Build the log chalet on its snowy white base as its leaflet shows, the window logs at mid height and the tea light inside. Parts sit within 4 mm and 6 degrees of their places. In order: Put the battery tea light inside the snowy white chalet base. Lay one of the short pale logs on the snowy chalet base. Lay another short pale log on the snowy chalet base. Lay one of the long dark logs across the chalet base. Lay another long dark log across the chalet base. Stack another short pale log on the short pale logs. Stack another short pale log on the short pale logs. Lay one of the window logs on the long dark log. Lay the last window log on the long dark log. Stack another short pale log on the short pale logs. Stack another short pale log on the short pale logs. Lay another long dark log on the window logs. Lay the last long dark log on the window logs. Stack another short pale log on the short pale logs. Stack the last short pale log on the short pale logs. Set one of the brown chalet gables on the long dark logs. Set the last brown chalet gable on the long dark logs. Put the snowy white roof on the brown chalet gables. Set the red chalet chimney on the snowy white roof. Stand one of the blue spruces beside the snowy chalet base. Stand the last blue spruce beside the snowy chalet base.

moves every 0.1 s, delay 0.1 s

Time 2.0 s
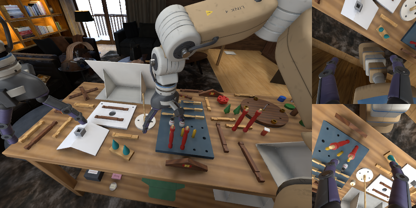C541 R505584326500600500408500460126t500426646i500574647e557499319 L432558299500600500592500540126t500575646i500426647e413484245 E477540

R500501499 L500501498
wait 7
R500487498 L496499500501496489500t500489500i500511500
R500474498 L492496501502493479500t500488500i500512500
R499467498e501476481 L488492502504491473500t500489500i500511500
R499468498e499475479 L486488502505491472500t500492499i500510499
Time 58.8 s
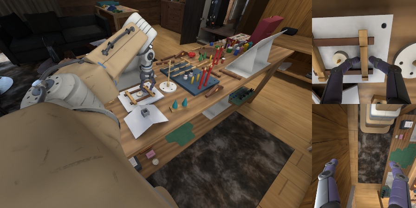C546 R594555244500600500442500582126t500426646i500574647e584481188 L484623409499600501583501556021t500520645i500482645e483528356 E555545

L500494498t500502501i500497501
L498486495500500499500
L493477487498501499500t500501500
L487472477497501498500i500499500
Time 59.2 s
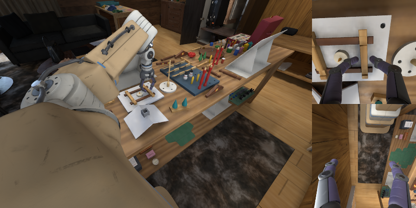C546 R594555244500600500442500582126t500426646i500574647e584481188 L484620409499600501583500556027t500522646i500479646e484526356 E555545

L481474464495501497500
L475482454493501496500
L471491448491501496500
L470498445491501496500
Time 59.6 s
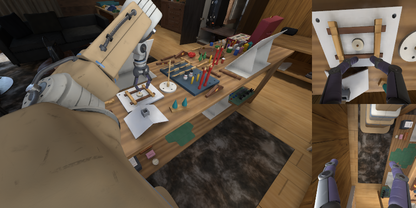C546 R594555244500600500442500582126t500426646i500574647e584481188 L477610396504600495583500555028t500523646i500478646e487514352 E555545

L469501444491501495500e496489497
L469501443491501495500
L469501443490501495500
L469501443490502495500
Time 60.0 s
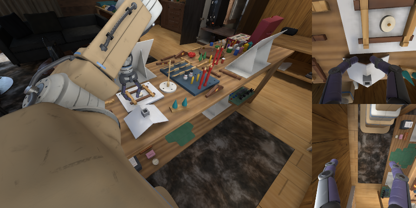C546 R594555244500600500442500582126t500426646i500574647e584481188 L465609374511598484584500554028t500523646i500478646e486510350 E555545

L469502443491502495500
L468502442491501495500
L468502442491501495500
L469502444491502495500e475509511
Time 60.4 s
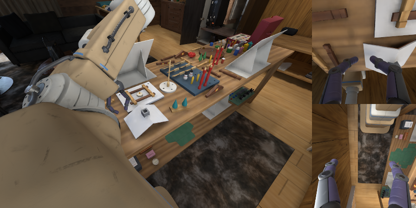C546 R594555244500600500442500582126t500426646i500574647e584481188 L453609351517595473585500553028t500523646i500478646e481512353 E555545

L470504444491502495500
L472508449491501496500
L475514455492501496500
L481516466494501497500
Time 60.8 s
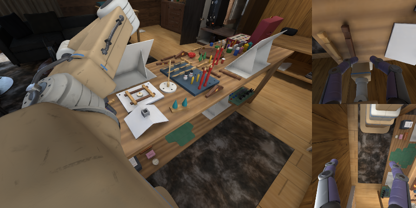C546 R594555244500600500442500582126t500426646i500574647e584481188 L442611329523590462586499551028t500523646i500478646e469518358 E555545

L489515479
L495511489
hold
L499502498500500500500
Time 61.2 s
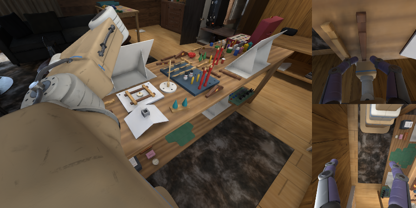C546 R595555244500600500442500582126t500426646i500574647e584481188 L437616319526587457586499551028t500523646i500478646e461525360 E555545

hold
hold
hold
hold
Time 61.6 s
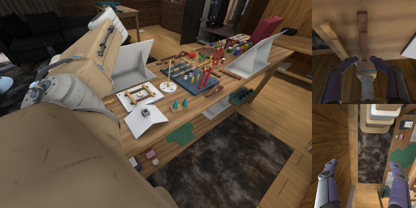C546 R595555244500600500442500582126t500426646i500574647e584481188 L436617319526587457586499551028t500523646i500478646e460525360 E555545

hold
hold
L499502499
hold
L500501499
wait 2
L500507499
